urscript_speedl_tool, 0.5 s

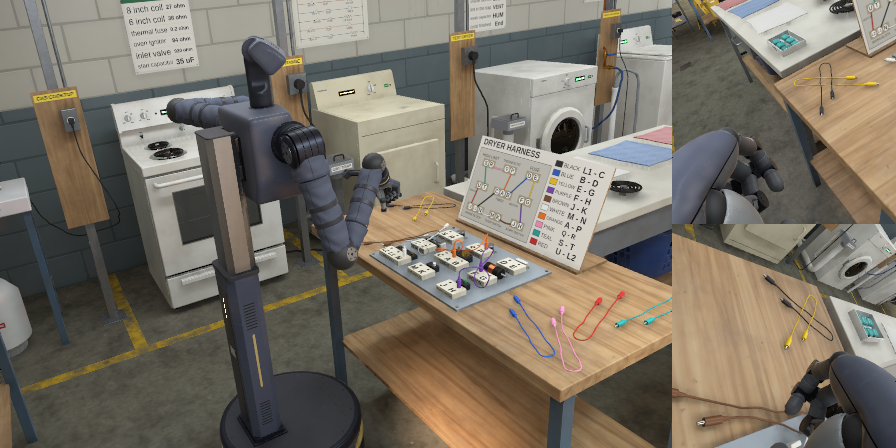R 114 722 1851, 13 99 -2, 28 -2 96, 13, tips 17 27 107, 17 67 108, 6 43 74, -10 40 66, -21 40 59. L -229 593 2289, 11 94 -32, -94 0 -33, 13, tips 17 -27 106, 18 -67 108, 6 -44 74, -10 -40 66, -21 -39 60. Base. Camera 865, -3 38 92, 100 8 0

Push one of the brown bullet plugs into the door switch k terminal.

speedl(in_tool([0.050, 0.078, 0.029, 0.07, 0.82, -0.50]), a=5) # right
rq_move(219) # right
set_thumb([0.000, 0.000, 0.000]) # right
set_index([0.000, 0.000, 0.000]) # right
set_middle([0.000, 0.000, 0.000]) # right
set_ring([0.000, 0.000, 0.000]) # right
set_little([0.000, 0.000, 0.000]) # right
speedl(in_tool([0.000, 0.000, 0.000, 0.00, 0.00, 0.00]), a=5) # left
rq_move(219) # left
set_thumb([0.000, 0.000, 0.000]) # left
set_index([0.000, 0.000, 0.000]) # left
set_middle([0.000, 0.000, 0.000]) # left
set_ring([0.000, 0.000, 0.000]) # left
set_little([0.000, 0.000, 0.000]) # left
set_base([0.000, 0.000, 0.000])
